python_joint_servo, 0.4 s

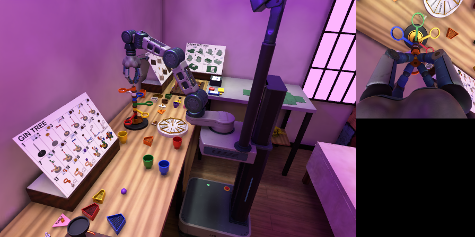R joints -8 18 26 56 0 99 -91, 641 -58 320, 0 0 -100, 18 98 0, 18, tips 0 -19 156, 19 0 156, 0 19 156, -19 0 156. Torso joints 592. Base. Camera 102 1100 802, 17 -84 -51, -97 -23 4
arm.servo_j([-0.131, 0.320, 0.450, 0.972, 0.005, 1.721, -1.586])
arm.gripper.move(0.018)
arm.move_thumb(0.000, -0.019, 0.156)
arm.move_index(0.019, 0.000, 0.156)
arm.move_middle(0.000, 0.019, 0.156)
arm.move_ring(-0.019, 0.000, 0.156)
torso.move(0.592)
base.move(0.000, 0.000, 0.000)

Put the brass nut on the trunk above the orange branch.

arm.servo_j([-0.139, 0.331, 0.439, 1.013, 0.002, 1.690, -1.586])
arm.gripper.move(0.004)
arm.move_thumb(0.000, 0.001, 0.145)
arm.move_index(-0.013, -0.002, 0.135)
arm.move_middle(0.000, -0.014, 0.133)
arm.move_ring(0.014, -0.002, 0.134)
